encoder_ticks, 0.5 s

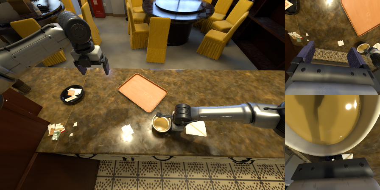R joints 90 41 -119 116 -103 65 -4, 427 -182 32, 0 -1 -100, 99 -13 0, 9. L joints 102 37 -88 85 99 -100 49, 583 213 322, 0 0 -100, 0 -100 0, 94. Torso joints 509. Base. Camera 231 1 646, 56 0 -83, 1 -100 0
3076,2512,693,3373,871,2786,2002,9,3208,2468,1049,3016,3172,909,2607,94,509,0,0,2048

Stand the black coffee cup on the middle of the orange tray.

3103,2528,710,3394,900,2804,1994,0,3208,2467,1049,3015,3172,909,2606,94,509,0,0,2048
